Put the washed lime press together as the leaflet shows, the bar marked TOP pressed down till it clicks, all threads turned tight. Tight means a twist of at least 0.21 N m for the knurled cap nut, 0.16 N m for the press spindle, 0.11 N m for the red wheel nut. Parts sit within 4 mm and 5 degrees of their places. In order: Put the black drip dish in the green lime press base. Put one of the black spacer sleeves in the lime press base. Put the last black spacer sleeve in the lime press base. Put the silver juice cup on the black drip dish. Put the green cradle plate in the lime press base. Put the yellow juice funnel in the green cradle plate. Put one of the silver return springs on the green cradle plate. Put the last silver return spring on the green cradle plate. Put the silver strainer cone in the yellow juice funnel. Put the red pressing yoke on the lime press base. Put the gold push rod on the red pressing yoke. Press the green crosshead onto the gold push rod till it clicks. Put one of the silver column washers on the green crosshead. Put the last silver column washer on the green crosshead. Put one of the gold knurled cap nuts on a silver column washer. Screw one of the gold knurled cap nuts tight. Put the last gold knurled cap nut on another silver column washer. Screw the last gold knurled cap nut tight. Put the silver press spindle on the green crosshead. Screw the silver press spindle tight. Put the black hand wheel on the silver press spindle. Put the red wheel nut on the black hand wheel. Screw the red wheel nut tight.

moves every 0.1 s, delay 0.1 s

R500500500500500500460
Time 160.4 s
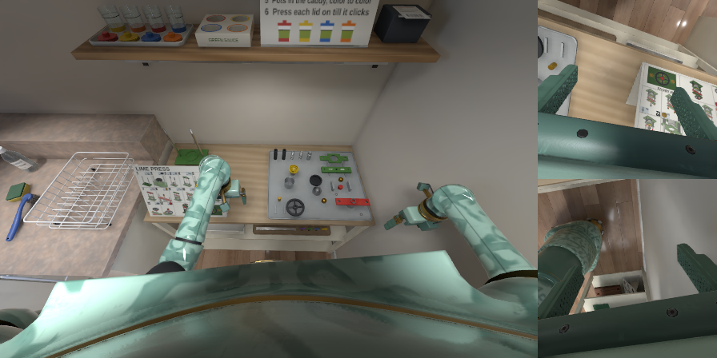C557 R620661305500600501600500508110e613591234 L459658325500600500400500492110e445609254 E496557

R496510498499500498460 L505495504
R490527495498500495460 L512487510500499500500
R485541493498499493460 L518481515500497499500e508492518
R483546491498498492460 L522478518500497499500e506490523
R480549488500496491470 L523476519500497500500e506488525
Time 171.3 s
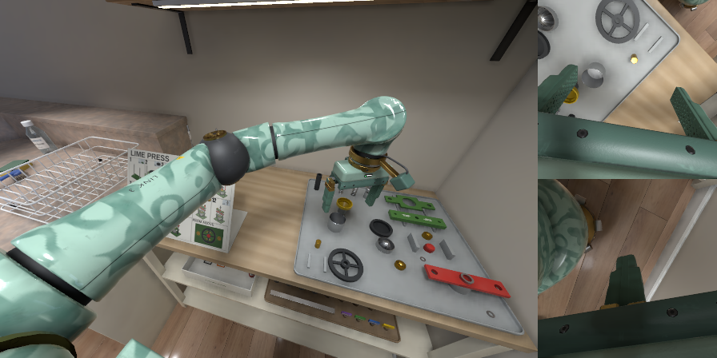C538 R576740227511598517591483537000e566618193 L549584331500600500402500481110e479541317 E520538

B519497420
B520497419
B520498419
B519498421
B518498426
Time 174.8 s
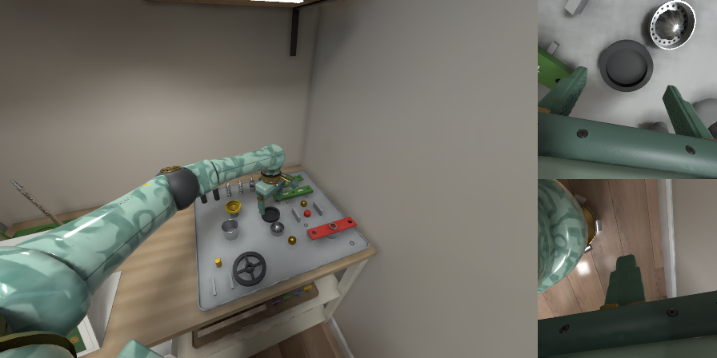C538 R576740227511598517591483537000e566618193 L499628373500600500435500424090e449563323 E520538

hold
hold
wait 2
L501499499
hold
hold
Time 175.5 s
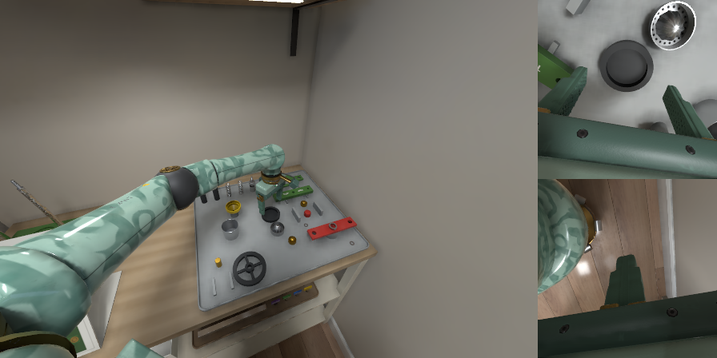C538 R576740227511598517591483537000e566618193 L500628373500600500436500423090e449563323 E520538

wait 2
Le501492503
Le501485504
Le501482504
Le502482504
Le503483504
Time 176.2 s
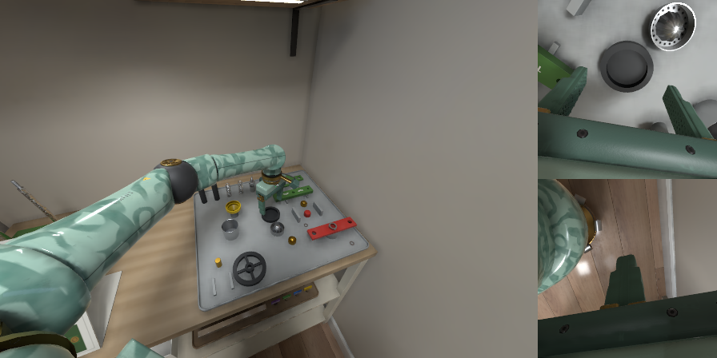C538 R576740227511598517591483537000e566618193 L500628373500600500436500423090e449558324 E520538

Le504483503
hold
L499499500e503493501
L499500499499500500500
hold
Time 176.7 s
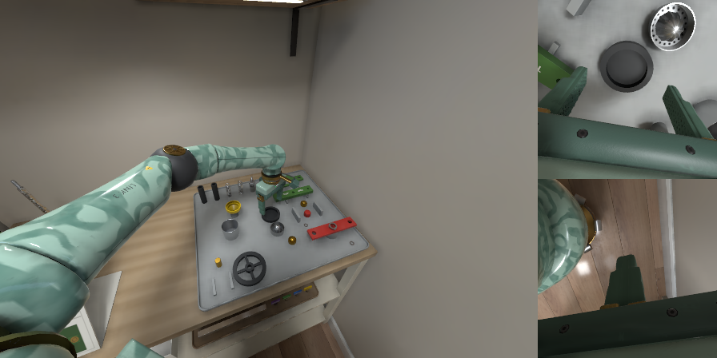C538 R576740227511598517591483537000e566618193 L500628373500600500436500423090e450552325 E520538

hold
L500502500
L500511500
L500522501
L500526501
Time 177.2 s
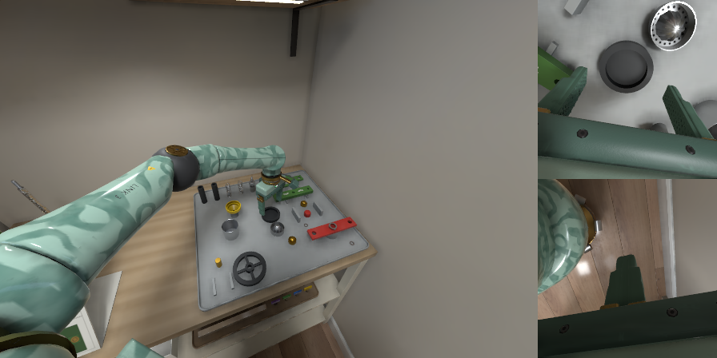C538 R576740227511598517591483537000e566618193 L500630373500600500436500423090e451553325 E520538

L500523500501500500500
L501516499
L500511499
L500505500
L500502500
